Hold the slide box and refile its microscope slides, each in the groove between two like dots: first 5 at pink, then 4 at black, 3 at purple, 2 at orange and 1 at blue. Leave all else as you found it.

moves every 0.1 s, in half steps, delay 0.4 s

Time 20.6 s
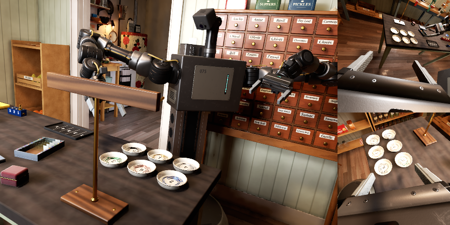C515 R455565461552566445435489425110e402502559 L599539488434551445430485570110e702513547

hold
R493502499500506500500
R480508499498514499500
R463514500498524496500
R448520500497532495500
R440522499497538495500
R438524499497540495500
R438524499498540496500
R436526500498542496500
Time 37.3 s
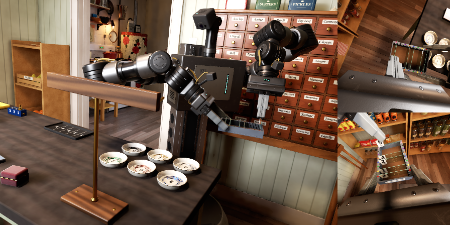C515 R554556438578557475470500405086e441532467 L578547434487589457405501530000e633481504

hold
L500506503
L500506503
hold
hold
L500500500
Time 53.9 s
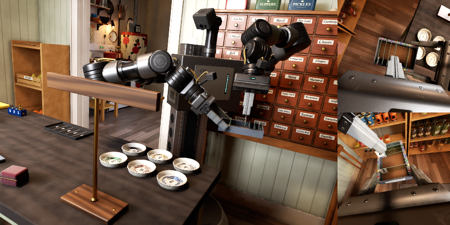C515 R554556438578557474469500405086e441531466 L567547437487590458405501531000e625480504

L500502500
L500506500
L502506501
L502506501
L502506501
L499506502
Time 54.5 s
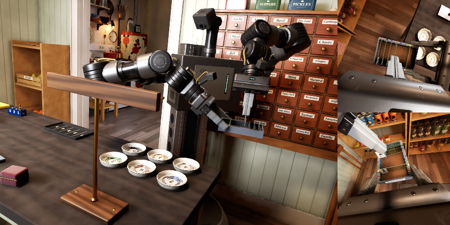C515 R554556438578557474469500405086e441531466 L567548437487590458405501531000e625480503

hold
hold
hold
L500508500504500498500
L501516498507500498500
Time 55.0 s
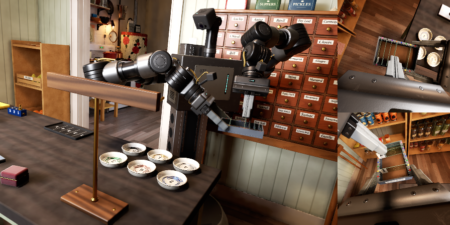C515 R554556438578558475469500405086e441531466 L567549437487590458405501531000e625481503

L500518497507500498500
L501514498506500500508
L500508500
hold
hold
L500496500
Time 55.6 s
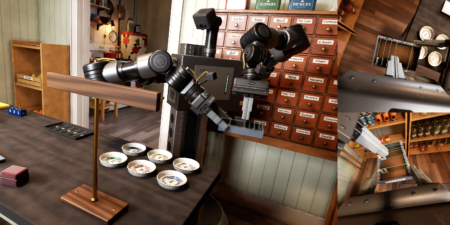C515 R554556438578557474469500405086e441531466 L567551437488591460405501531000e623482502

L500486500
L499476502
L490476505497500500500
L477484509496500502500
L463494513
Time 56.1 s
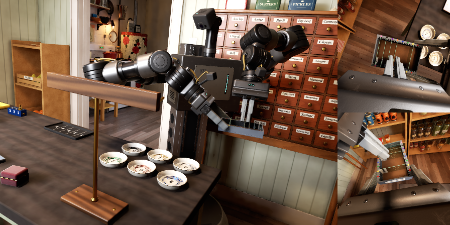C515 R554556438578557474469500405086e441531466 L567553437488592462405500531006e623483502

L453498515
L456502515
L463504513
L481512507
L493516502
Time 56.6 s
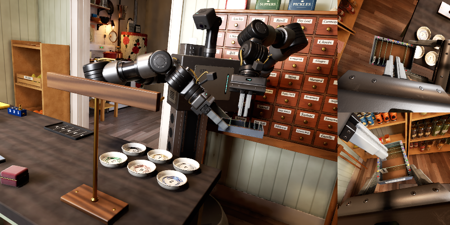C515 R554556438578557474469500405086e441531466 L563549438487591460405500531006e621481503

L500518500
L500514500
L499510502
hold
hold
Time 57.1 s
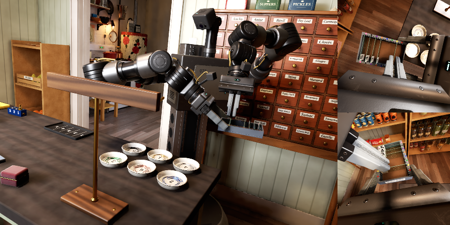C515 R554556438578557474469500405086e441531466 L556551440487591460405500530006e616482502

hold
L502498501500500500497
hold
hold
L500500500
L500498500
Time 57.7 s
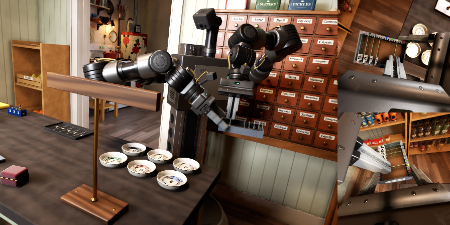C515 R554556438578557474469500405086e441531466 L556553440487591460405500531006e616483502

L500490500
L500478500
L500466500
L502462501
L515468497497500500500
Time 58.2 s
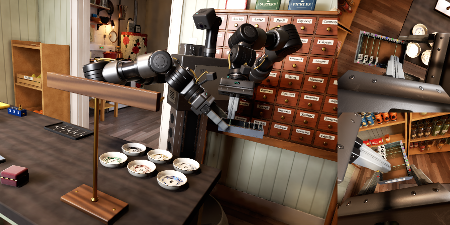C515 R554556438578557474469500405086e441531466 L556553440487591460405500531000e616483502

L529480494494500500500
L539492489493500502500
L538502490493500502500
L525512493
L510518498
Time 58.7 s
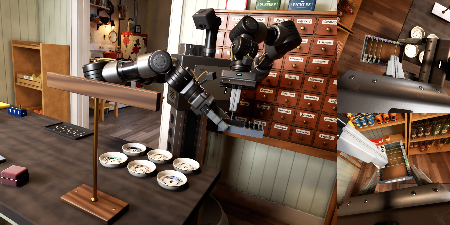C515 R554556438578557474469500405086e441531466 L557546440487591459405500531000e616479504

L500514500
hold
hold
hold
hold
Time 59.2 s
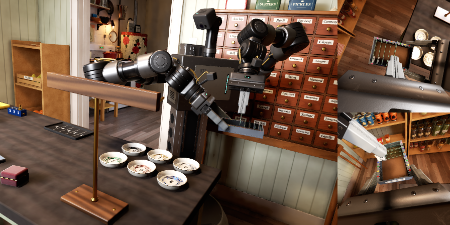C515 R554556438578557474469500405086e441531466 L563547438486589456405500531000e623480503

L500502500
L500506500
L502506501
L503506503
L502506501
L500508503
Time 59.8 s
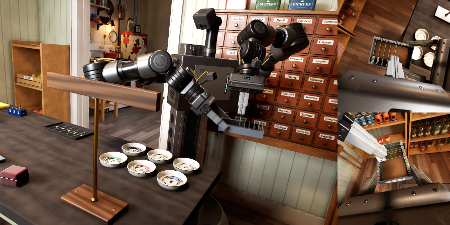C515 R554556438578557474469500405086e441531466 L563548438486589456405501531000e623481503

hold
hold
L500500500
hold
hold
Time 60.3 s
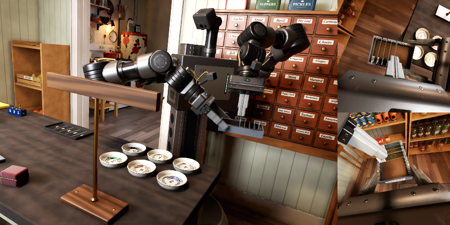C515 R554556438578557474469500405086e441531466 L564549438486589456405501531000e624481503

L500508500504500501500
L498516499508500499500
L500518497
L498512499504500498508
L500506500
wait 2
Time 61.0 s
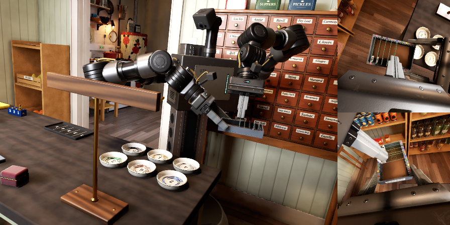C515 R554556438578557474469500405086e441531466 L563551439486590458405500531000e623483502

L500496500
L500486500
L499472502
L500456503
L500450503
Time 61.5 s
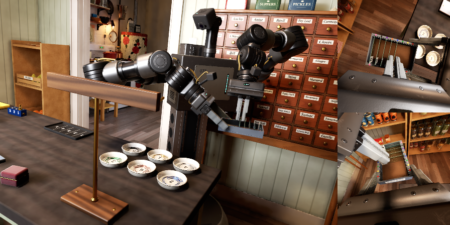C515 R554556438578557474469500405086e441531466 L563553438487591460405500531006e622484501

L500464500
hold
hold
hold
hold
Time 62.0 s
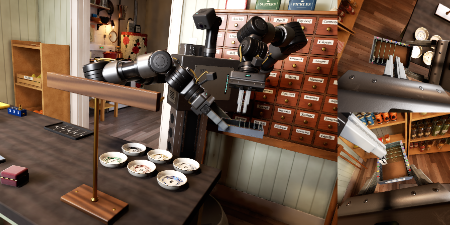C515 R554556438578557474469500405086e441531466 L563545438487591460405500531006e621480503

R488504495501504498500 L509494505
R471510485501508498500 L519488511
R443520472504518498500 L537474521
R418526461504526498500 L549466529500502500540
R399534455505532497500 L561456534500500500540
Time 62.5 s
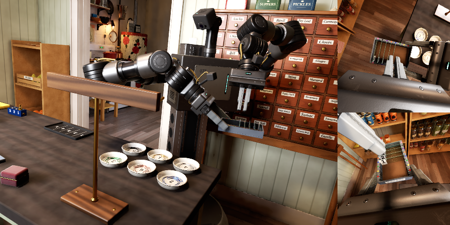C515 R554556438578557474469500405086e441531466 L563544438487591460405500531006e620479504

R392534454505534497500 L561460534500500500540e558468534
R386536457505534497500 L547468528500500500540e543472529
R382536462504536498500 L531478519500500500540e528482519
R380534470503534500500 L513490509501500498540
R379532478503534500500 L506496502501500498540
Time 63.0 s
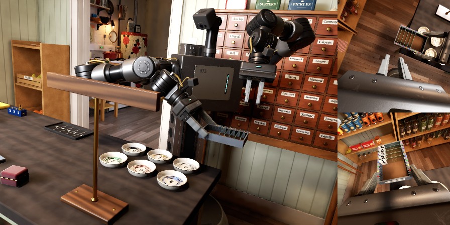C515 R537562430573557463453504412086e431534474 L574537444487591460405500531032e630475508

R375530482503534500500 L500500500500500500531
R376530488501534498500 L500500500500500500500
R376528493501534498500
R374526499503534500500 L502500501
R374522505502534501500
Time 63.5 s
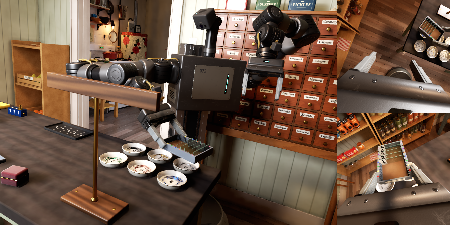C515 R512570423562558447432507427086e416535491 L579534447487591460405500531093e637471512

R373520509502534501500
R376518518500534503500
R375516522500534503500e475468581
R376514528499534502500
R375512532499532502500
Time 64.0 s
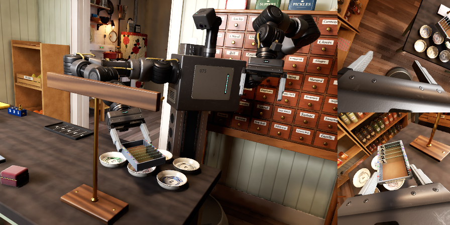C515 R479577422544559432413508451086e405529510 L579534447487591460405500531110e637471512

R377510539500532503500
R378506543499532504500
R382502548499534504500e496468578
R382500554498534506500e499472578
R384496558498532506500e502474581
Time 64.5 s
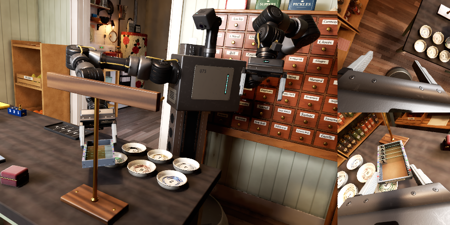C515 R450580428523560423403507476086e400521529 L579534447487591460405500531110e637471512

R385494562498532506500
R390494566498532506500
R397498567496530505500
R419526554496524505500
R443554538499516504500
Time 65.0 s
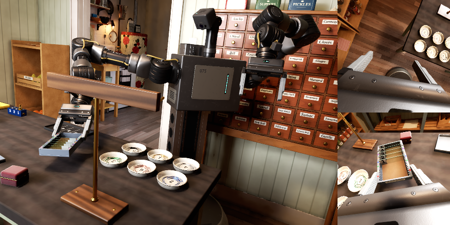C515 R425581439502559419400504500086e399513547 L579534447487591460405500531110e637471512

R472566518500508503500
R489556506e494532489
R499538502
R503524503
hold
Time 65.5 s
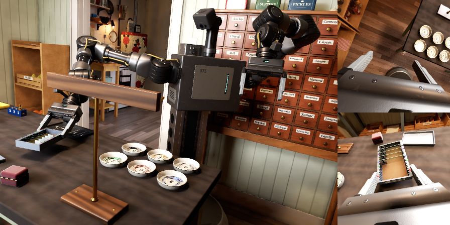C515 R403585452483557420402500521086e400511560 L579533447487591460405500531110e637471512

hold
R500502500
R500502500500500500500
hold
R500502500500500500524
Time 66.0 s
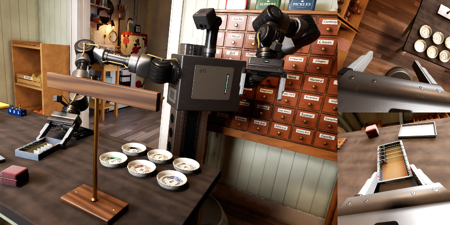C515 R402594453482557420403500522086e399516558 L579534447487591460405500531110e637471512

hold
hold
hold
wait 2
R500496503
R500488506
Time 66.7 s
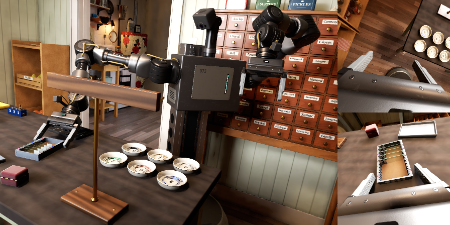C515 R402594453482557420403500522110e399516558 L579534447487591460405500531110e637471512

R502470513
R506450521
R508436528
R509430529
R506438524
R504456517
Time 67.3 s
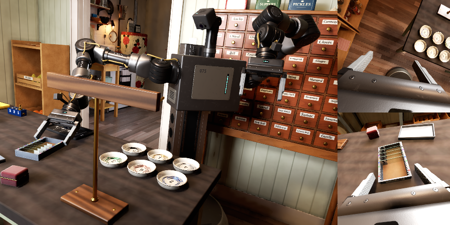C515 R402592454482557420403500522110e400514560 L579534447487591460405500531110e637471512

R502474510
hold
hold
hold
hold
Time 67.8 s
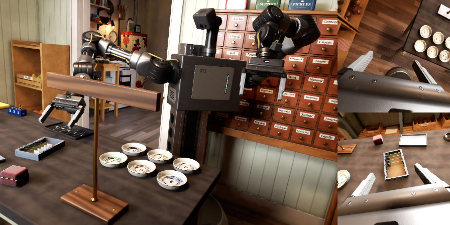C515 R404578460481557420403500522110e403505569 L579534447487591460405500531110e637471512

hold
hold
hold
hold
hold
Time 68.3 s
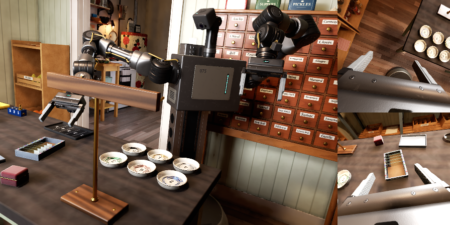C515 R404576461482557420403500522110e404503570 L579534447487591460405500531110e637471512

hold
hold
hold
